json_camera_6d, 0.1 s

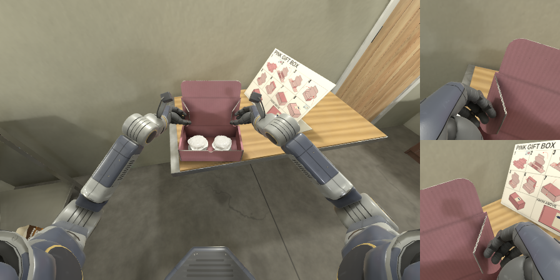R 102 -85 628, -66 13 74, 51 -65 56, 31, tips 15 24 124, 22 70 124, 4 70 125, -12 70 122, -27 72 109. L -97 -85 628, 66 13 74, 51 65 -57, 31, tips 15 -24 124, 21 -70 124, 4 -70 125, -12 -71 122, -27 -72 110. Base. Head 0 49. Camera 1365, 0 -66 -75
{"right": {"position": [0.102, -0.085, 0.628], "rotation": [-0.554, -0.749, -0.363, 0.509, -0.650, 0.564], "gripper": 0.031, "thumb": [0.015, 0.024, 0.124], "index": [0.022, 0.070, 0.124], "middle": [0.004, 0.070, 0.125], "ring": [-0.012, 0.070, 0.122], "little": [-0.027, 0.072, 0.109]}, "left": {"position": [-0.097, -0.085, 0.628], "rotation": [0.555, -0.750, -0.360, 0.510, 0.648, -0.565], "gripper": 0.031, "thumb": [0.015, -0.024, 0.124], "index": [0.021, -0.070, 0.124], "middle": [0.004, -0.070, 0.125], "ring": [-0.012, -0.071, 0.122], "little": [-0.027, -0.072, 0.110]}, "base": [0.000, 0.000, 0.000], "head": [-0.001, 0.852]}

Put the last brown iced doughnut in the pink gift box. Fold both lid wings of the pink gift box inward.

{"right": {"position": [0.131, -0.082, 0.626], "rotation": [-0.603, -0.681, -0.415, 0.376, -0.702, 0.605], "gripper": 0.039, "thumb": [0.015, 0.020, 0.124], "index": [0.022, 0.076, 0.125], "middle": [0.004, 0.075, 0.125], "ring": [-0.012, 0.075, 0.122], "little": [-0.027, 0.076, 0.109]}, "left": {"position": [-0.125, -0.082, 0.626], "rotation": [0.598, -0.686, -0.415, 0.377, 0.698, -0.609], "gripper": 0.039, "thumb": [0.015, -0.020, 0.124], "index": [0.021, -0.076, 0.125], "middle": [0.004, -0.075, 0.125], "ring": [-0.012, -0.075, 0.122], "little": [-0.027, -0.077, 0.110]}, "base": [0.000, 0.000, 0.000], "head": [0.000, 0.852]}
